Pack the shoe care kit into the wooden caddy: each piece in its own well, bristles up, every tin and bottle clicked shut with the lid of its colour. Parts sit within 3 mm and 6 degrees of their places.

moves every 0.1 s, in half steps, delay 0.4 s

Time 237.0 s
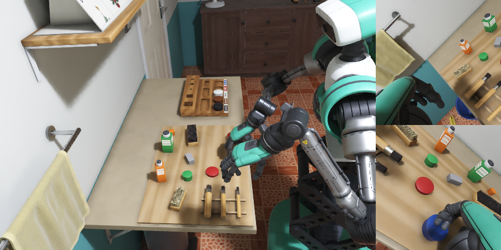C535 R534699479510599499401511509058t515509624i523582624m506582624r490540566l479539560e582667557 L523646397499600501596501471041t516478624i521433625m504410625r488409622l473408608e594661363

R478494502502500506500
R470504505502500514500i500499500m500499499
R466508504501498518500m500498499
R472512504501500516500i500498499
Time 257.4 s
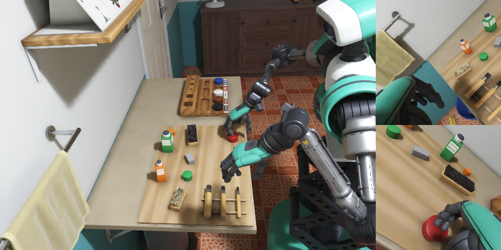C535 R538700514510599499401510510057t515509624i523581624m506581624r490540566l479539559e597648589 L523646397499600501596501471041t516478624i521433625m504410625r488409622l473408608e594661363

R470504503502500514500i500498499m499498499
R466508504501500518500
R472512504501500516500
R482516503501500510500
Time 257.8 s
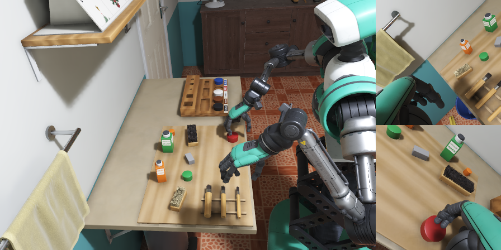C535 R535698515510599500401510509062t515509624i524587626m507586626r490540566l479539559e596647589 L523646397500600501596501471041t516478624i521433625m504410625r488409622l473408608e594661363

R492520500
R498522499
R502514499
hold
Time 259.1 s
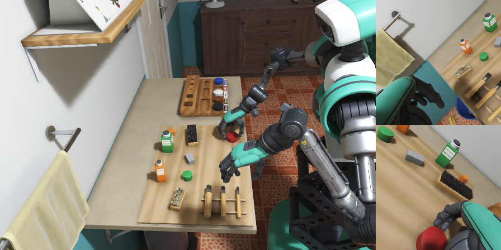C535 R530703515501600501400500509051t515513624i524579625m506579625r490540566l479539559e596650588 L523646397500600501596501471041t516478624i521433625m504410625r488409622l473408608e594661363

Rt501513498i499495499m500496498r500500497l500500497
Rt501516497i500493499m500494498l501500497
R500492506t501514498m500493499r500500497
R499478517t501515498i499491499m500492499r500500497l501501497e506482513
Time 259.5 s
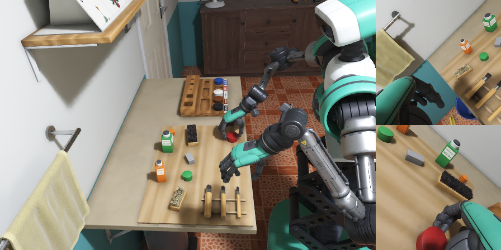C535 R529703515501600501400500509047t515514624i524577625m506577625r490540566l479539559e596650588 L523646397500600501596501471041t516478624i521433625m504410625r488409622l473408608e594661363

R497470540501502502500e520472525
R498474570501506502500r500500497e542470538
R498476592499506502500r500500497l500500498e561468543
R497476601499506502500e569466542
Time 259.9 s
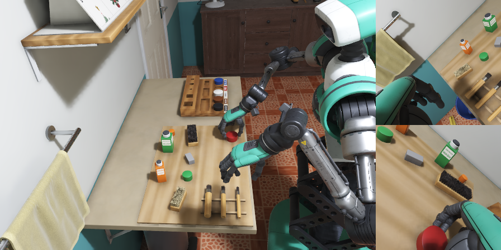C535 R529702517500600501400500509045t515516624i524577625m507576625r490540562l479539556e597649589 L523646397500600501596501471041t516478624i521433625m504410625r488409622l473408608e594661363

R495478604501506502500e569466536
R495478604501508504500r499501498l500501499e565464529
R496478606501508504500
R496480606501508502500
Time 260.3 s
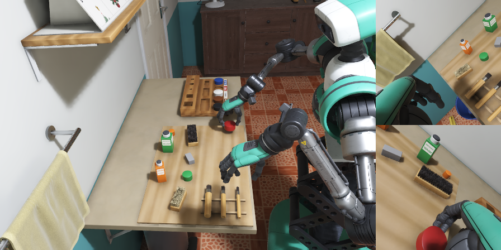C535 R529696534499600500401499513045t515516624i524576625m507576625r491540559l479540553e609642598 L523646397500600501596501471041t516478624i521433625m504410625r488409622l473408608e594661363

R496482606501508502500t500516498r500501499l500501499
R496486606503508503500
R496490606503506503500
R496492606501506502500r500502499
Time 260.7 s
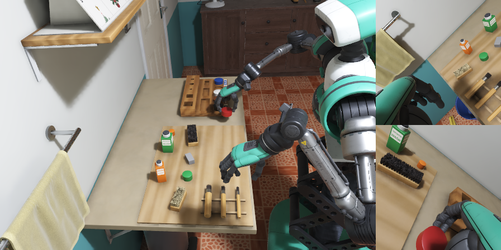C535 R527692557497600501402497519045t515516624i524576625m507576625r490541557l479541552e622635603 L523646397500600501596501471041t516478624i521433625m504410625r488409622l473408608e594661363

R496494607501508502500
R496496607501508504500
R496500607501508504500
R496502606501508504500
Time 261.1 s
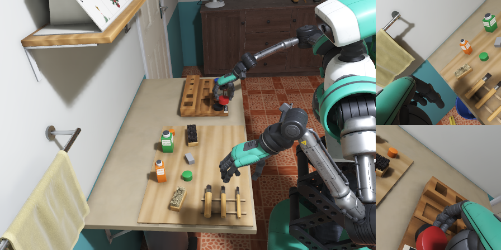C535 R526690582495600502403495524045t514516624i524576625m507576625r490542556l478542551e632631605 L523646397500600501596501471041t516478624i521433625m504410625r488409622l473408608e594661363

R496504606501506502500
R494504606501506502500
R495506604501508504500
R497510597501508504500
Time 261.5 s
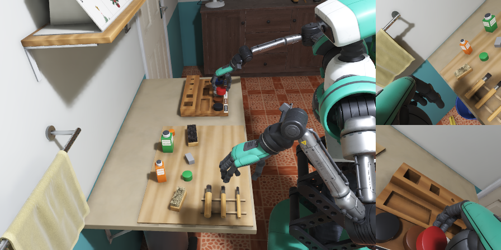C535 R525690602493600503405493529045t514516624i524576625m507576625r490543556l478542551e636630605 L523646397500600501596501471041t516478624i521433625m504410625r488409622l473408608e594661363

R499520573
R499534538502502501500e487502500
R499534511
hold
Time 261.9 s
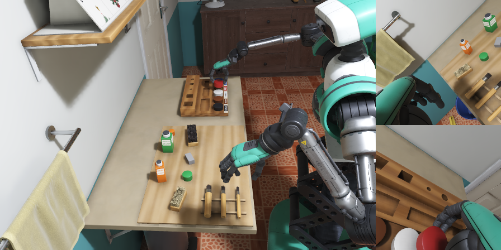C535 R524692624492600503406491534045t514516624i524576625m507576625r490543556l478542551e635631605 L523646397500600501596501471041t516478624i521433625m504410625r488409622l473408608e594661363

hold
Rt502516498i500492499m499493498
R500500500
R502506499
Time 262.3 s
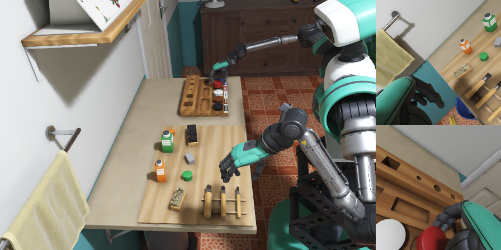C535 R524697629492600504406491534045t514516624i524576625m507576625r490543556l478542551e632631605 L523646397500600501596501471041t516478624i521433625m504410625r488409622l473408608e594661363

R503514497
R505516496502500499500
R505512496
R506506498
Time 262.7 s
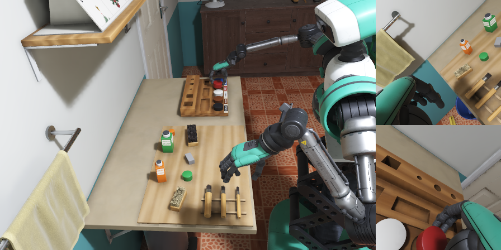C535 R524698629491600504407490534045t515516625i524576625m506576625r490543556l478542551e632631605 L523646397500600501596501471041t516478624i521433625m504410625r488409622l473408608e594661363

R506504498
R504504499499500496500
R498506501497500488500
R494508502494500485500
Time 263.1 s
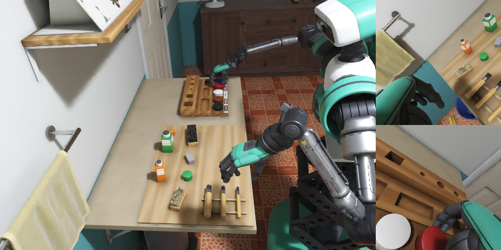C535 R525701629492600505407490534045t515516625i524576625m506576625r490543556l478542551e633632605 L523646397500600501596501471041t516478624i521433625m504410625r488409622l473408608e594661363

R494508502495500489500
R494504502498500494500
hold
R500502500499500498500
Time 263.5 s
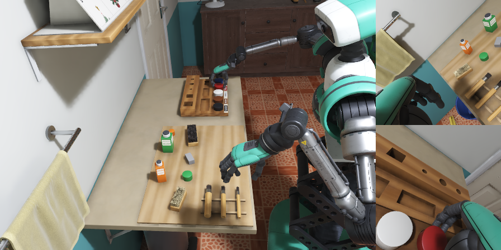C535 R525702629498600502406497534045t515516625i524576626m506576625r490543556l478542551e630633604 L523646397500600501596501471041t516478624i521433625m504410625r488409622l473408608e594661363

R500502500
hold
Rt500508499i499496499m500496499
R500504500t500501500i500501500m500500501
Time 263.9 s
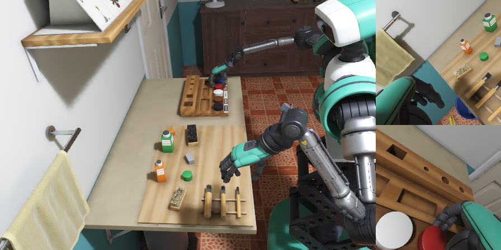C535 R525702629501600501406501534045t515516625i524576625m506576625r490543556l478542551e628633604 L523646397500600501596501471041t516478624i521433625m504410625r488409622l473408608e594661363

Rt500499500m500501500
Rt500499500i500502500m500502500
Rt500498500i500502500m500502499
Rt500497500i500503500m500503500
Rt500493500i500507500m500506500r500499504l500499501
R501496502t500495500i500507500l501498505
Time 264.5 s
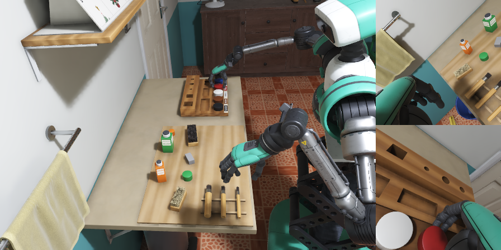C535 R525703629501600501406501534048t515515625i524578625m506577626r490543556l478542551e628633604 L523646397500600501596501471041t516478624i521433625m504410625r488409622l473408608e594661363

R503488503t500497500i499506500r500498507l500499504
R506476507i499501500l500499503
R514472519498500499500t501501500r500500503l500500502
R528474540496500495500i500498500r500500502
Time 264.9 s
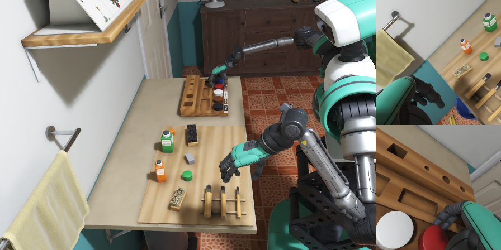C535 R525703629501600501406501534057t515510625i524583625m506582625r490542558l478541552e628633604 L523646397500600501596501471041t516478624i521433625m504410625r488409622l473408608e594661363

R537476554496500493500r500500502l500500502
R537478556496500493500
R532490545496500495500l500500502
R521506529499500496500r500499501
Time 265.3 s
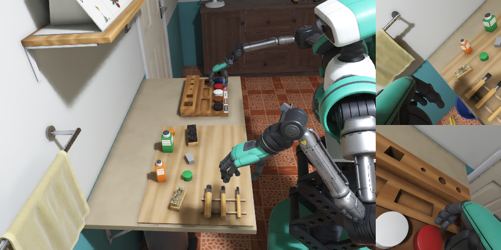C535 R527698632502600500406502534061t515509625i523585625m506584625r490541563l478540556e630632604 L523646397500600501596501471041t516478624i521433625m504410625r488409622l473408608e594661363

R508514514
Rl501500501
R500502500
Rl501499501
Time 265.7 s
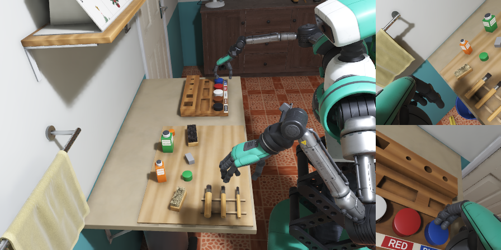C535 R534696642507600498406507534060t515509625i524584625m506584625r490541565l478540558e631631605 L523646397500600501596501471041t516478624i521433625m504410625r488409622l473408608e594661363

hold
R502504499
R500510500
R500516500
